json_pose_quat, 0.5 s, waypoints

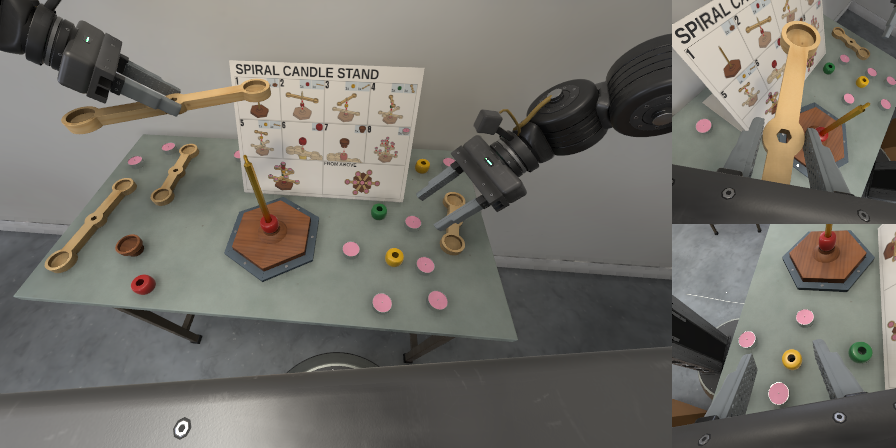R 390 -191 913, -14 70 -70, 98 21 1, 58. L 552 242 1032, 20 -67 -71, -96 -29 0, 41. Base. Head -4 55. Camera 122 -5 1269, 57 -3 -82, -6 -100 0
{"right": {"position": [0.390, -0.191, 0.913], "rotation": [0.296, -0.581, -0.717, -0.245], "gripper": 0.058}, "left": {"position": [0.552, 0.242, 1.032], "rotation": [0.227, 0.743, -0.551, 0.306], "gripper": 0.041}, "base": [0.000, 0.000, 0.000], "head": [-0.061, 0.967]}

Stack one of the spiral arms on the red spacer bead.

{"right": {"position": [0.407, -0.189, 0.838], "rotation": [0.332, -0.457, -0.803, -0.188]}, "left": {"position": [0.524, 0.166, 1.021], "rotation": [0.285, 0.618, -0.686, 0.255], "gripper": 0.001}, "head": [-0.058, 0.966]}
